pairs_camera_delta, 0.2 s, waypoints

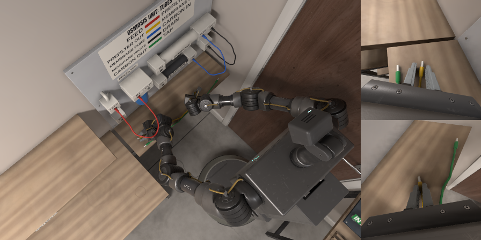R 88 -156 1571, 8 -42 90, 99 13 -3, 9. L -228 101 1486, -65 45 61, -35 -89 29, 23. Base. Camera 2321, 1 -31 -95

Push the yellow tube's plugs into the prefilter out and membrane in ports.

R: position x=+0 y=+0 z=+4 rotation rx=-0.5 ry=-0.1 rz=-0.1 grip=-9 | L: position x=+6 y=-6 z=+4 rotation rx=+0.6 ry=+0.9 rz=+0.1 | base forward=+0 left=+0 turn_left=+0.0
